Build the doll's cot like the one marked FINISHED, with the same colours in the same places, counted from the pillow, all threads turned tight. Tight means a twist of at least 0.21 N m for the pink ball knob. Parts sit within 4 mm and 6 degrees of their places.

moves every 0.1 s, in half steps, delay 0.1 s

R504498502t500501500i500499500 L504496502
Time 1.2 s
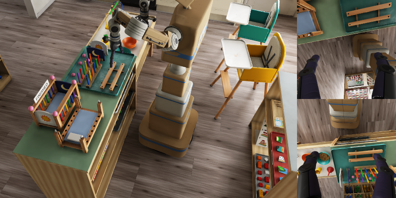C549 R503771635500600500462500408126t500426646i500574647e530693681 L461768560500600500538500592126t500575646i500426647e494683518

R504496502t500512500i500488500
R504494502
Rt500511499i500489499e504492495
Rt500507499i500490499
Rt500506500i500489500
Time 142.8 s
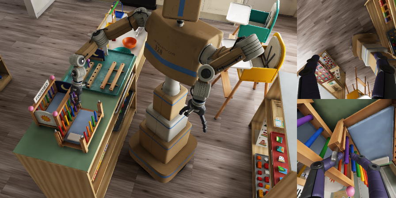C549 R392825516476594476571500430014t500484646i500515646e435743578 L565758434500600500428500569126t500575646i500426647e611662459

R503464504
R502434505
R503408508
R503408530503498499500
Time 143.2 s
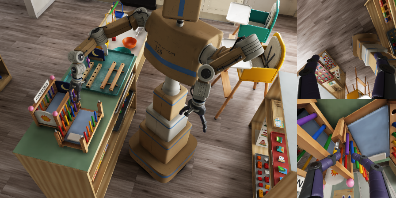C549 R392817516476594476571500430025t500479646i500520646e434741580 L565758434500600500428500569126t500575646i500426647e611662459

R504424566
R504452595504500497500e479476581
R503476614e482472598
R506492618504500495500e490470599
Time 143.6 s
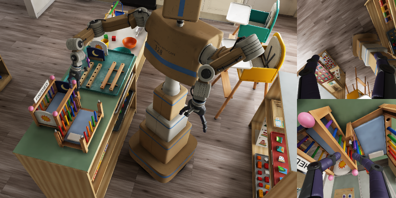C549 R392803530476594477572501430025t500479646i500521646e429734592 L565758434500600500428500569126t500575646i500426647e611662459

R508504619503500493500e499480595
R508508614503500493500e508490590
R505512615504500495500e513490588
R506514613504500495500
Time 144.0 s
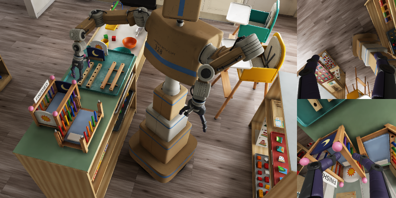C549 R393805554479596479572500430025t500479646i500521646e429730614 L565758434500600500428500569126t500575646i500426647e611662459

R506516613504500495500
R505518611
R506522613504500497500
R506522609504500495500
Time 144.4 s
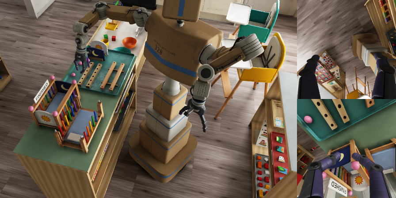C549 R393809577481596482572501430025t500479646i500521646e434727632 L565758434500600500428500569126t500575646i500426647e611663460

R506522613504500495500
R506522613504500497500
R505522611504500497500
R505524611504500497500
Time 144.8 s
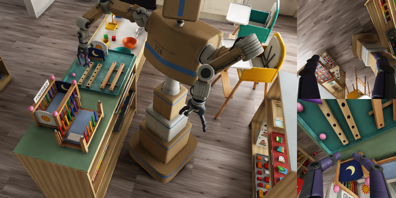C549 R394814600484597484572501430025t500479646i500521646e440724644 L565758434500600500428500569126t500575646i500426647e611663459

R506522609504500497500
R506522609504500497500
R507520605504500497500
R505518591
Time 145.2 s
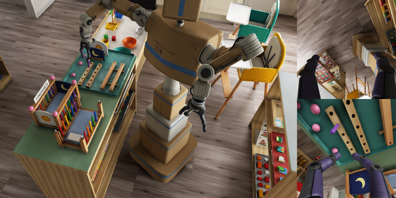C549 R394819623486598486572500430025t500479646i500521646e445720651 L565758434500600500428500569126t500575646i500426647e610663459

R506512567501500498500
R504506537
hold
R504498502502500501500
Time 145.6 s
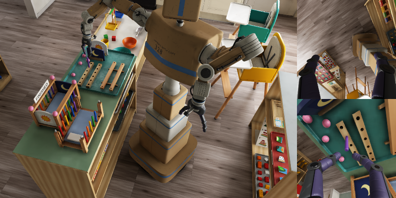C549 R395822635488598487572500431025t500479646i500521646e447719653 L565758434500600500428500569126t500575646i500426647e610663459

R503496499
hold
R503504499t500502499i500498499
R503518499t500505498i500493498
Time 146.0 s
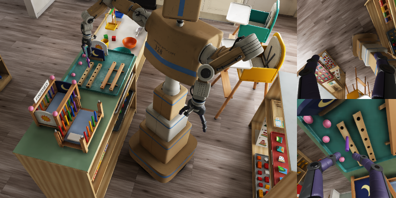C549 R395822635488598488572500430025t500479646i500521646e447719653 L565758434500600500428500569126t500575646i500426647e610663459

R504532500t500501500i500499500
R504542500t500503499i500495499
R503538499t500501501i500500501
R503524499t500502500i500497500
